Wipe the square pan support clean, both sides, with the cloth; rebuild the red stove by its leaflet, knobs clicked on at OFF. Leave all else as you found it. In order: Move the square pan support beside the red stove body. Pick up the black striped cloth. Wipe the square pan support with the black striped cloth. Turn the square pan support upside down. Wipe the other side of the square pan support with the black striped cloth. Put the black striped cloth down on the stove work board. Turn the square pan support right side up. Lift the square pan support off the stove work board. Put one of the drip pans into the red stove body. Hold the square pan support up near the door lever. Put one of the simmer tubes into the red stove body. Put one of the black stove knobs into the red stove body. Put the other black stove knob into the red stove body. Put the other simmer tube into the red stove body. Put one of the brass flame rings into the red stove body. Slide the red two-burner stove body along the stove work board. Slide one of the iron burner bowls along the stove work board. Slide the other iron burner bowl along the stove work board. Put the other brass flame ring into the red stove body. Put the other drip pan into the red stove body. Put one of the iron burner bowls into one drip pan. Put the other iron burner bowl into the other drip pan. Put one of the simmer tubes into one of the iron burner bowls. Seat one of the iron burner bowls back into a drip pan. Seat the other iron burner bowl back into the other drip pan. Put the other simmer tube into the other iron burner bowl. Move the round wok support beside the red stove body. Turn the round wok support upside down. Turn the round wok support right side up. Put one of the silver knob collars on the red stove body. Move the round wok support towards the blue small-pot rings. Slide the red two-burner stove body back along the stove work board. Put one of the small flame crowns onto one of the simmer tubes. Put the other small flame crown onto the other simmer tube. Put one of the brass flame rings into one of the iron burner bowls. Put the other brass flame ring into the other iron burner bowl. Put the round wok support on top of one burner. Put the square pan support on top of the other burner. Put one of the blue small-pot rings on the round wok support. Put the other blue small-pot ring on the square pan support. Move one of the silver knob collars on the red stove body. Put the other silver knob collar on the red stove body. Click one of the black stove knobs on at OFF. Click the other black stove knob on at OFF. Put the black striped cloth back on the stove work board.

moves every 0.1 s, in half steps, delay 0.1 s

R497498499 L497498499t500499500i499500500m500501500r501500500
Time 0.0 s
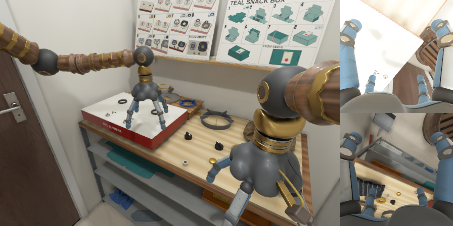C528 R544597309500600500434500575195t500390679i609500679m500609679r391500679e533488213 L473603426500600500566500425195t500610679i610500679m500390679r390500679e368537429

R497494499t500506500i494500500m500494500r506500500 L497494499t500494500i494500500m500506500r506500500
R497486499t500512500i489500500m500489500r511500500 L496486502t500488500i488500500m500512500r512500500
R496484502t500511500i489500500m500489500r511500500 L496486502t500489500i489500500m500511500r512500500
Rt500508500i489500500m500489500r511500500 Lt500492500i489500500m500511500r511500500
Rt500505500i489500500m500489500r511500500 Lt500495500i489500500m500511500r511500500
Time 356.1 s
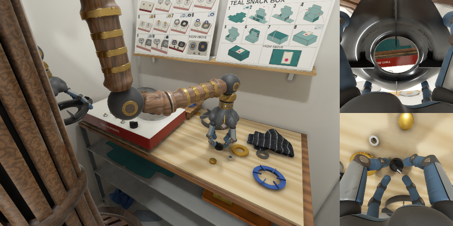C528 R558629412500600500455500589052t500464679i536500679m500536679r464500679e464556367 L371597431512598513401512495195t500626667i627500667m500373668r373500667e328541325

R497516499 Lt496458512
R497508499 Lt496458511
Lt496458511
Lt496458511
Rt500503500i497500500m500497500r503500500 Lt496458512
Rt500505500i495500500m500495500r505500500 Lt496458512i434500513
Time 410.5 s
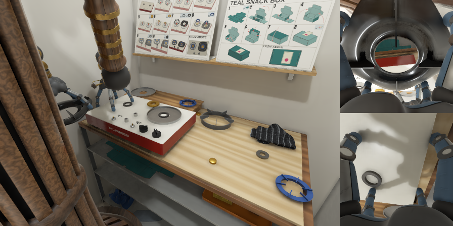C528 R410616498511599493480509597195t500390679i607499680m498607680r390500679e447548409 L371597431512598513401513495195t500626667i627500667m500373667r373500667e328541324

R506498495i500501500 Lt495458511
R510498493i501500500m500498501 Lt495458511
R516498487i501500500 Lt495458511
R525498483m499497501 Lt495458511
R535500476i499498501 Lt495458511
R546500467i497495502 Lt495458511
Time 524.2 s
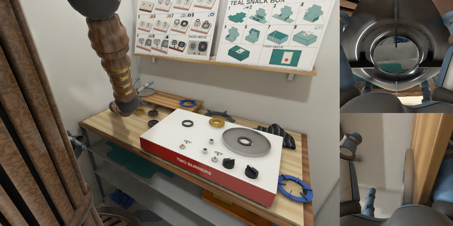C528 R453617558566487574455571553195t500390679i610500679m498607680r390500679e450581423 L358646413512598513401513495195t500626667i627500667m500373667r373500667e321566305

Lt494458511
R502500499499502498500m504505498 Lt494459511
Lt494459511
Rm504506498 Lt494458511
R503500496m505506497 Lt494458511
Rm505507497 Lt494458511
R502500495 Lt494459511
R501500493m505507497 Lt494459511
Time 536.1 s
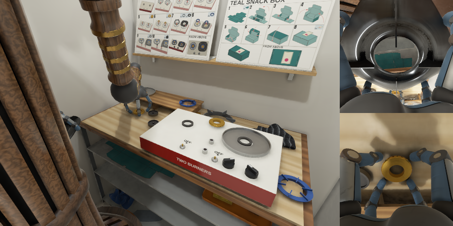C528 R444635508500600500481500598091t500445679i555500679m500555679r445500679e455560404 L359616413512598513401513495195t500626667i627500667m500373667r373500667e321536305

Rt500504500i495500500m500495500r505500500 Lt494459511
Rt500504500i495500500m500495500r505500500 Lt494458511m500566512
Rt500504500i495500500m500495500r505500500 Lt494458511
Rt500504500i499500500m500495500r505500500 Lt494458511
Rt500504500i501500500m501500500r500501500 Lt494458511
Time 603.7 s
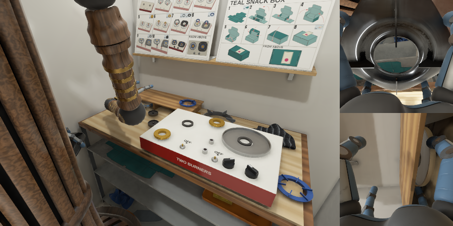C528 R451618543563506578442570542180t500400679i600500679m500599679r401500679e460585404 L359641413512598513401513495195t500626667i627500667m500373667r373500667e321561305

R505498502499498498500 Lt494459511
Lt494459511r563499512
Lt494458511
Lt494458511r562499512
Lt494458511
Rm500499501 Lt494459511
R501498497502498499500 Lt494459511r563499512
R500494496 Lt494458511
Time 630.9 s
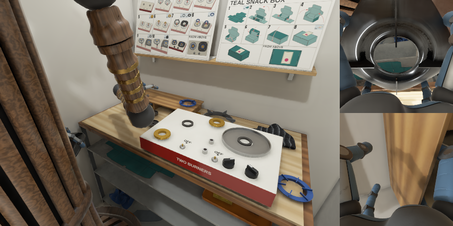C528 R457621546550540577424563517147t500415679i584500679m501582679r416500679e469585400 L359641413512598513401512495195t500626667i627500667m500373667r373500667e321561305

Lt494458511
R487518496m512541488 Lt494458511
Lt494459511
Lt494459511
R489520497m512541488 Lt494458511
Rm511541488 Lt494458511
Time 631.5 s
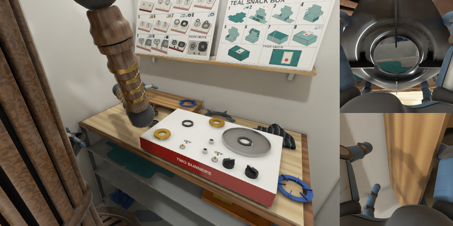C528 R457620546550540577424563517149t500415679i584500679m500583679r416500679e469585400 L359641413512598513401512495195t500626667i627500667m500373667r373500667e321561305

Lt494459511
Rm511542487 Lt494459511
Lt494458511
Lt494458511
Rm511542487 Lt494458511
Lt494459511
R489520497 Lt494459511
Rm512542487 Lt494458511
Lt494458511
Lt494459511
Lt494459511
R490520494495494494500 Lt494458511
R492520493494492492500 Lt494458511
R495520491494490492500 Lt494459511
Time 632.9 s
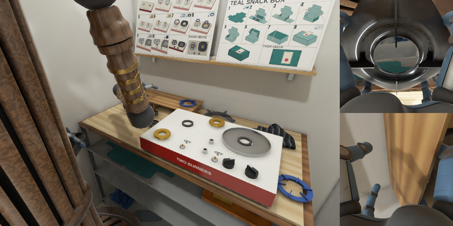C528 R457620546548540578424563515152t500415679i584500679m498586679r416500679e469586399 L359641413512598513401512495195t500626667i627500667m500373667r373500667e321561305

R496520488494488492500 Lt494459511
R497522486494486492500m516537488 Lt494458511
R497522486494484492500m517534489 Lt494458511
R498520483493484490500m518532489 Lt494458511
R495520482493484490500m519530490 Lt494459511
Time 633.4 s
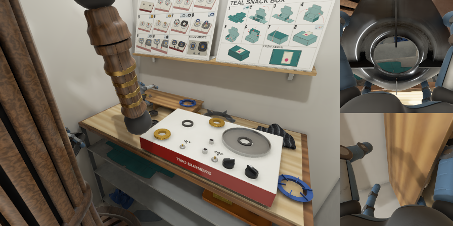C528 R457620545541540582423563508157t500415679i584500679m493592678r416500679e467588392 L358641413512598513401513495195t500626667i627500667m500373667r373500667e321561305

R494520480493484490500m520528491 Lt494459511
R493520481493484490500m521526491 Lt494458511
R491518482493488490500m522525492 Lt494458511
R490518485495490489500m524523492 Lt494459511
R491518487495492489500m524522492 Lt494459511
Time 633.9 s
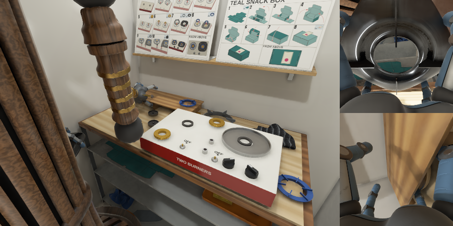C528 R456620542533540586422562501158t500415679i584500679m493592678r416500679e460590382 L359641413512598513401513495195t500626667i627500667m500373667r373500667e321561305

R494518488m525521493 Lt494458511
R495518491493494490500m526520493 Lt494458511
Rm527520493 Lt494459511
R499518494m527519493 Lt494459511
Rm528519493 Lt494458511
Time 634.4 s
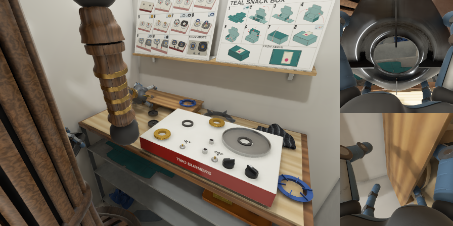C528 R455621541530540586421562499155t500415679i584500679m496589678r416500679e457591379 L358641413512598513401513495195t500626667i627500667m500373667r373500667e321561305

Rm528518493 Lt494458511
Rm528518493 Lt494458511
R502518495m528518494 Lt494459511
R502516495m528518494 Lt494459511
R502514495495498489500m527517494 Lt494458511
R501512497495498491500 Lt494458511
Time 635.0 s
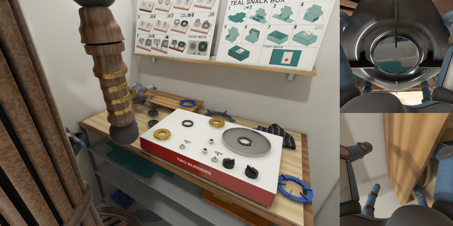C528 R454620541530540586421561499152t500415679i584500679m501587679r416500679e457591379 L358641413512598513401513495195t500626667i627500667m500373667r373500667e321561305

R499508498496498493500 Lt494459511
R499506498497498495500m522516494 Lt494459511
R499506498m521516494 Lt494458511
R501506497496498493500m516515495 Lt494458511
R501508497m514514496 Lt494458511
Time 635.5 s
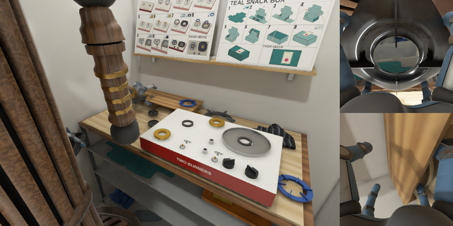C528 R454619541530540587420560500154t500415679i584500679m510588678r416500679e457591379 L359641413512598513401513495195t500626667i627500667m500373667r373500667e321561305

Rm511513496 Lt494459511
R501510497497498495500m510512497 Lt494459511
Rm509511497 Lt494458511
R500508496m507510497 Lt494458511
R500502496m506510497 Lt494459511
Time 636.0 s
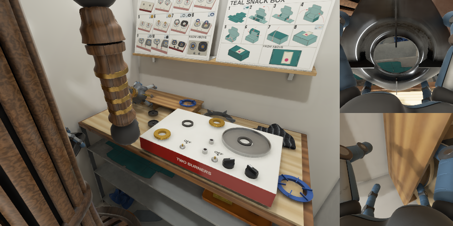C528 R454619541529540587419559500154t500415679i584500679m510588678r416500679e457591379 L359641413512598513401513495195t500626667i627500667m500373667r373500667e321561305

R499498498m505509498 Lt494459511
R499496498m504508498 Lt494458511
R498496496m502506499 Lt494458511i434500513
Rm500504499 Lt494459511
R501498497m498502500 Lt494459511
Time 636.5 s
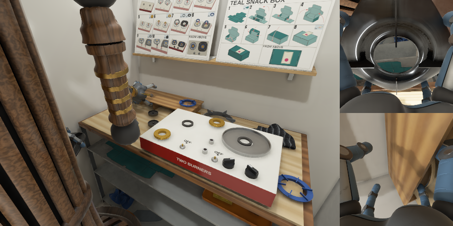C528 R454618541530541586421561499157t500415679i584500679m511591678r416500679e457591379 L359641413512598513401512495195t500626667i627500667m500373667r373500667e321561305

Rm497500500 Lt494458511r563499512
Rm496499500 Lt494458511m500566512
Rm493495501 Lt494458511r562499512
Rm493494501 Lt494459511
Rm494494501 Lt494459511
R498498496500502500500 Lt494458511
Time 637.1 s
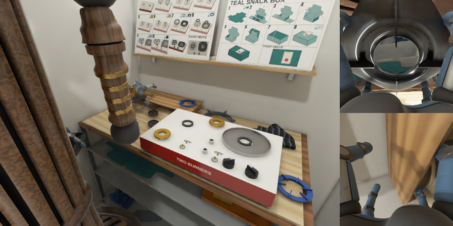C528 R454618541530541586421561498153t500415679i584500679m502587679r416500679e457591379 L359641413512598513401513495195t500626667i627500667m500373668r373500667e321561305

R493498495501504497500 Lt494458511
R486500494501506497500 Lt494458511
R475498490501510497500e522496520 Lt494459511
R469498489501514497500 Lt494459511
R469498487502514495500 Lt494458511
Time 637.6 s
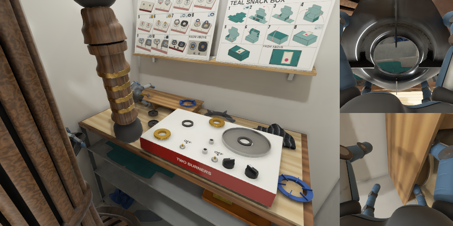C528 R450618540536539585422563504150t500415679i584500679m500585679r416500679e459590381 L359641413512598513401513495195t500626667i627500667m500373668r373500667e321561305

R466498486502514495500 Lt494458511
R469498487502516495500 Lt494458511
R470498493501516497500 Lt494459511
R473498500501520497500 Lt494459511
R477500507501524497500 Lt494458511
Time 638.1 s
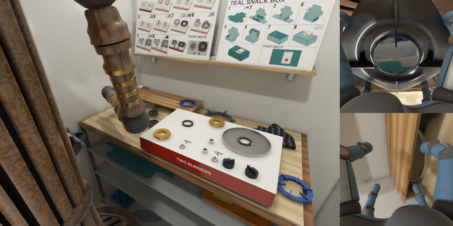C528 R442618537550536579426566516150t500415679i584500679m500585679r416500679e464588393 L359641413512598513401512495195t500626667i627500667m500373668r373500667e321561305

R480500514501526497500e501460612 Lt494458511i434499513
R482498518501528497500e488454614 Lt494458511
R484496522502528499500e466454600 Lt494459511
R484498517500526500500e453462576 Lt494459511
R489498510500518500500e459474548 Lt494458511
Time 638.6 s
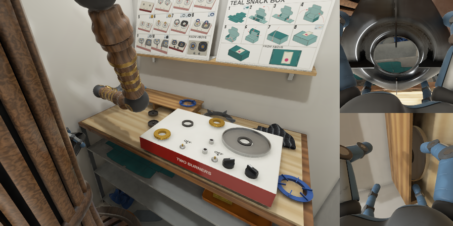C528 R438618542569533565435567536150t500415679i584500679m500585679r416500679e462578420 L359641413512598513401512495195t500626667i627500667m500373667r373500667e321561305

R493500504500510500500e472486524 Lt494458511
R500508500498504501500 Lt494458511
R504514500 Lt494459511
R504516500 Lt494459511
R503512501 Lt494458511
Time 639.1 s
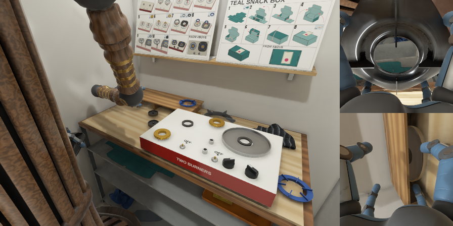C528 R437620543574533559438567540150t500415679i584500679m500585679r416500679e455574427 L358641413512598513401513495195t500626667i627500667m500373667r373500667e321560305

R502506499 Lt494458511
Lt494458511
Lt494459511
Lt494459511
R502498499 Lt494458511
R504498500 Lt494458511
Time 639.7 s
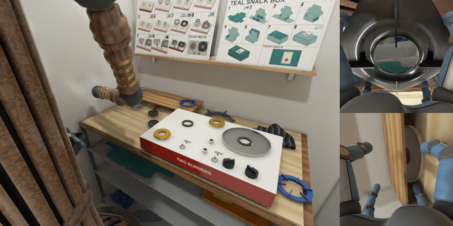C528 R437621543573533560437567540150t500415679i584500679m500585679r416500679e455574427 L358641413512598513401513495195t500626667i627500667m500373667r373500667e321561305

R507498501 Lt494458511
R511498503 Lt494459511
R513498504 Lt494459511
R518498504502498499500 Lt494458511
R521498502 Lt494458511
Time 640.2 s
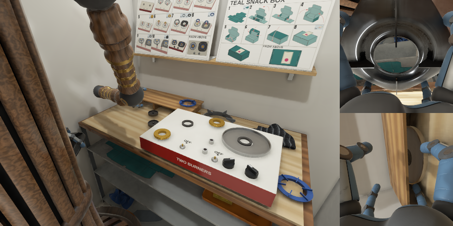C528 R439621544573533560437567540150t500415679i585500679m500585679r416500679e456574427 L358641413512598513401513495195t500626667i627500667m500373667r373500667e321561305

R525498501500496500500 Lt494458511
R527498500500494500500 Lt494459511
R526500498502492499500 Lt494459511
R525500496502490499500 Lt494458511
R525498496500488500500m501500500 Lt494458511
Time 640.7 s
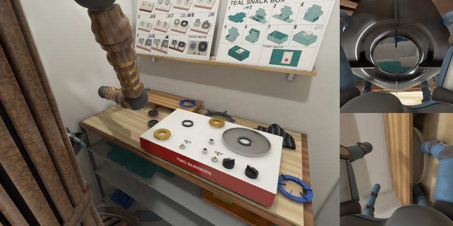C528 R446621545570532564435567537150t500415679i585500679m499585679r416500679e461576422 L358641413512598513401513495195t500626667i627500667m500373667r373500667e321561305

R524498494500484500500 Lt494458511
R523498493502482499500 Lt494459511
R520500492502482499500m501499500 Lt494459511
R517500494502486499500 Lt494458511
R512498496502488499500 Lt494458511
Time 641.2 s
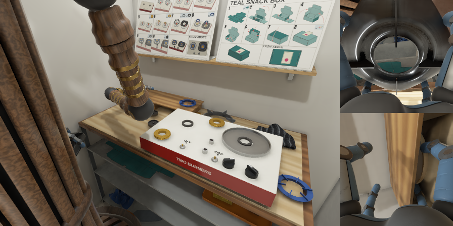C528 R451621544560533573431567527151t500415679i585500679m500585679r416500679e468582409 L359641413512598513401513495195t500626667i627500667m500373667r373500667e321561305

R508498498500492500500 Lt494458511
R506498499500496500500 Lt494459511
Lt494459511
Lt494458511
Rm499500500 Lt494458511
Lt494458511
R501498497503498501500 Lt494459511
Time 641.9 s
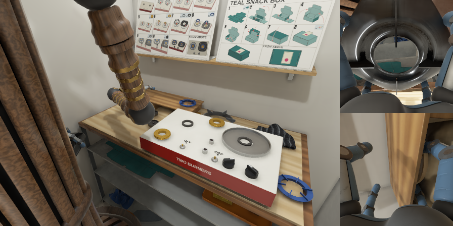C528 R453621544556533576429567523150t500415679i585500679m500585679r416500679e469584403 L359641413512598513401513495195t500626667i627500667m500373667r373500667e321561305

R500496496505496502500 Lt494459511
R499494494507496501500 Lt494458511
R499492494510494502500 Lt494458511
R499490494511492503500 Lt494458511
R499492494508494503500 Lt494459511
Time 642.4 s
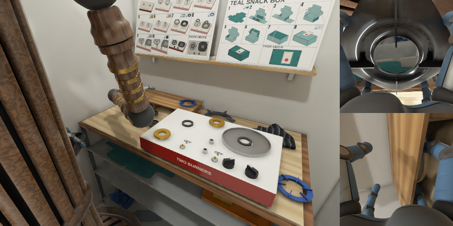C528 R452620543553529580428565524150t500415679i585500679m500585679r416500679e469586399 L359641413512598513401513495195t500626667i627500667m500373667r373500667e321561305

R500494496507496501500 Lt494459511
R504498495 Lt494458511
R509500495 Lt494458511
R517498494e504502491 Lt494458511
R520496492 Lt494459511
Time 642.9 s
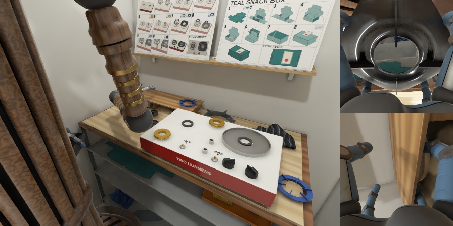C528 R453619543550526583426563524150t500415679i585500679m500585679r416500679e468587394 L359641413512598513401513495195t500626667i627500667m500373667r373500667e321561305

R523498493 Lt494459511
R520500492 Lt494458511
R514500493 Lt494458511
R509498495 Lt494458511
Lt494458511
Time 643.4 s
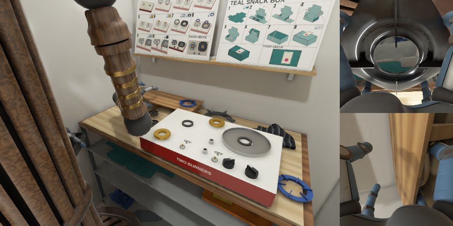C528 R458619541550526583426563524150t500415679i585500679m500585679r416500679e467589389 L359641413512598513401513495195t500626667i627500667m500373667r373500667e321561305

R501498502 Lt494459511
R497498504 Lt494459511
R498498505 Lt494458511
R499498507 Lt494458511
R497498508 Lt494458511
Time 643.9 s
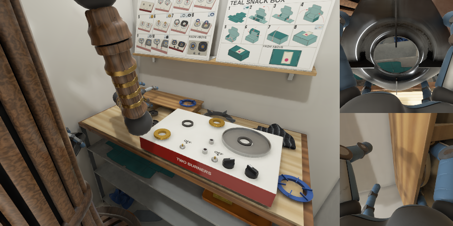C528 R458619542550526583426563525150t500415679i585500679m500585679r416500679e468588391 L359641413512598513401513495195t500626667i627500667m500373667r373500667e321561305

R496498506 Lt494458511
R497498508 Lt494458511
R497498508 Lt494459511i433499513
Lt494459511
R498498501 Lt494458511
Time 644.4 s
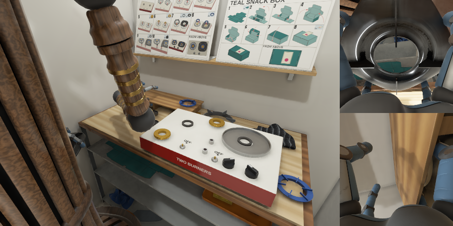C528 R457619545550526583426563525150t500415679i585500679m500585679r416500679e470587395 L359641413512598513401512495195t500626667i627500667m500373667r373500667e321561305

R500498500 Lt494458511
Lt494458511
Lt494458511
Lt494459511
Lt494459511
Lt494458511
Lt494458511
Lt494458511
Lt494458511
Lt494458511
Lt494458511
R499498498 Lt494458511
Lt494458511
R497498499 Lt494459511
R496498502 Lt494459511
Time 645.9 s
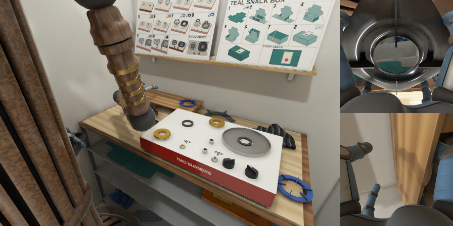C528 R457619545550526583426563524150t500415679i585500679m500585679r416500679e470587395 L359641413512598513401513495195t500626667i627500667m500373667r373500667e321561305

Lt494458511
R498498501 Lt494458511
Lt494458511
Lt494458511
R499498498 Lt494458511
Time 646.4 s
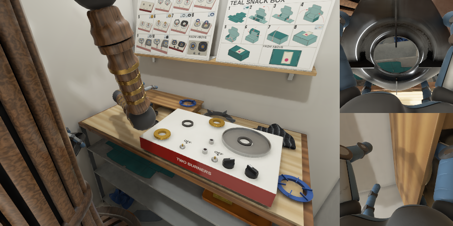C528 R457619546550526583426563524150t500415679i585500679m500585679r416500679e470586397 L359641413512598513401513495195t500626667i627500667m500373667r373500667e321561305

Lt494458511
Lt494458511
Ri499501500 Lt494458511
Lt494458511
Lt494458511
Lt494458511
Lt494458511
Lt494458511
R497498499i499500500 Lt494458511
Lt494459511
R498498501 Lt494459511
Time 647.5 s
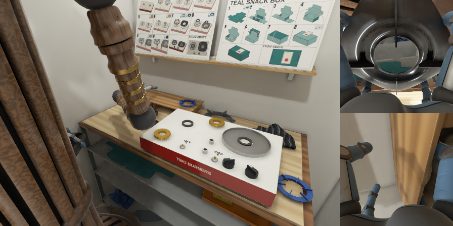C528 R456619546550526583426563524150t500415679i585500679m500585679r416500679e470586397 L359641413512598513401513495195t500626667i627500667m500373667r373500667e321561305

R498498501i498501500 Lt494458511
Lt494458511
Lt494458511
Lt494458511
Lt494458511
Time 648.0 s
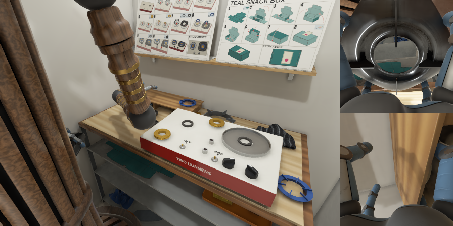C528 R456619546550526583426563524150t500415679i585500679m500585679r416500679e471586397 L359641413512598513401513495195t500626667i627500667m500373667r373500667e321561305

Lt494458511
Ri498500500 Lt494458511
Lt494458511
Rt500495500i503500500m500505500r495500500 Lt494458511
R497498495t500490500i510500500m500510500r490500500 Lt494458511
R494498488i511500500 Lt494458511
R487498480i507500500 Lt494458511
R482498473502500499500t500499500 Lt494458511
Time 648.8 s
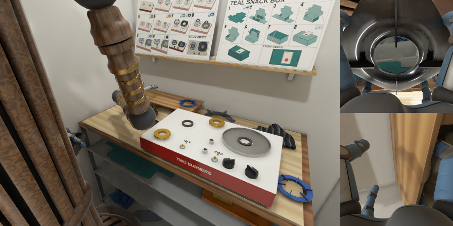C528 R455619545550526583426563524167t500406679i593500679m500593679r408500679e470586396 L359641413512598513401512495195t500626667i627500667m500373667r373500667e321561305

R476500465504498495500 Lt494458511
R469500462510496493500 Lt494459511
R460500457514494488500 Lt494458511
R460500457518492486500e457512446 Lt494458511
R462502461518492486500e437510438 Lt494458511
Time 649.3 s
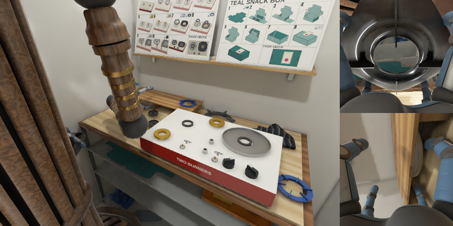C528 R448619536548519586429565526170t500405679i595500679m500594679r406500679e462590385 L359641413512598513401513495195t500626667i627500667m500373667r373500667e321561305

R464500465518492486500e413506435 Lt494458511
R462502465517492485500e416500442 Lt494458511
R465504466515492486500e442498458 Lt494458511
R472502472512494489500e473498473 Lt494458511
R483502480508496494500e491500487 Lt494458511
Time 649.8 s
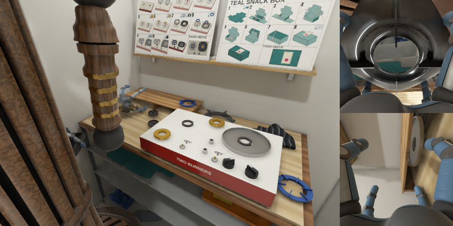C528 R437619527542500591435570530170t500405679i595500679m500594679r406500679e443591370 L358641413512598513401513495195t500626667i627500667m500373667r373500667e321561305

R495500491505498497500 Lt494459511
Lt494459511
Lt494458511
Lt494458511
Lt494458511
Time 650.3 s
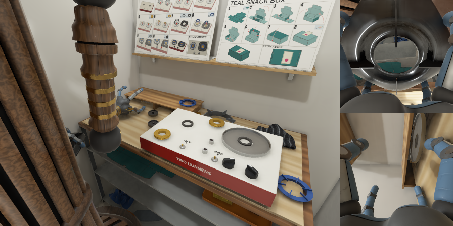C528 R435619525540495591437571532170t500405679i595500679m500594679r406500679e442591369 L358641413512598513401513495195t500626667i627500667m500373667r373500667e321561305

Lt494458511
Lt494458511
Lt494458511
R502498499 Lt494458511
Lt494458511
Lt494458511
R501498497 Lt494458511
Rt500503501i498500501m500499501r501500501 Lt494458511
Rt500530508i490501505m500490505r510501505 Lt494458511
Rt500561509i465503511m500465511r535502511 Lt494458511
Rt500586496i447504510m500447510r553503510 Lt494458511
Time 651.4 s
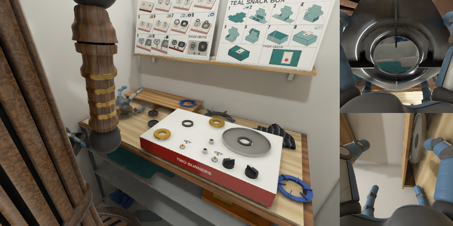C528 R435619525540495591437570532159t500414682i592500680m500593680r408500681e442591368 L358641413512598513401513495195t500626667i627500667m500373667r373500667e321561305

Rt500593472i449504505m499449505r550503505 Lt494459511
Rt500564471i470502501m499470501r529502500 Lt494459511
Rt500533478i489501500m500489500r510501499 Lt494458511
Rt500509493i492500499m500492499r508500499 Lt494458511
Rt500502498m500495499 Lt494458511
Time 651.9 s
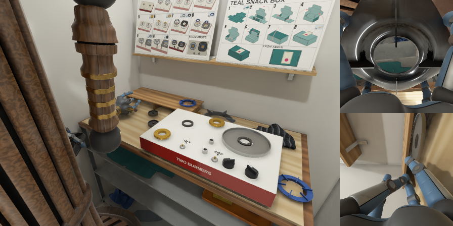C528 R435619525540495591437570532000t500528661i539505691m499539691r462503690e442591368 L358641413512598513401513495195t500626667i627500667m500373667r373500667e321561305

R501496497t500502498m500494499 Lt494458511
R496492497t500501499m500495499 Lt494458511
R491486496t500502498 Lt494458511
R487478491 Lt494458511
R484474490 Lt494458511
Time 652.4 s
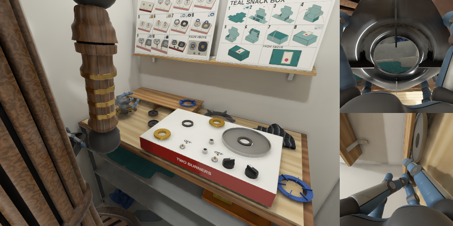C528 R434617525540495591437570532000t500528661i532505690m499537691r468503690e441591368 L359641413512598513401513495195t500626667i627500667m500373667r373500667e321561305

R487478493 Lt494458511
R493484495t500502498m500496499 Lt494458511
Lt494458511
R499498498t500501498 Lt494458511
Rt500501499m500497499 Lt494458511
